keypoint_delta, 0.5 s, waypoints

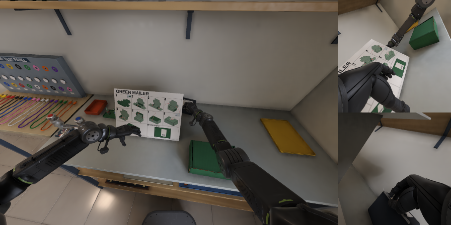R 116 561 606, -35 69 64, -33 -73 60, 2, tips 13 33 103, 20 48 106, 5 47 104, -8 36 47, -18 35 43. L -191 511 314, 14 98 10, -79 17 -58, 75, tips 13 4 104, 18 -83 106, 3 -83 105, -11 -84 102, -24 -83 88. Base. Head 0 45. Camera 644, 0 71 71, 100 0 0

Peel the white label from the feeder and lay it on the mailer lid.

R506446500491498496492504490t499511496i498488496m500495498r500500500l500500499 L500500500501500500501500500t500500500i500500500m500500500r500500500l500500500 B500500500
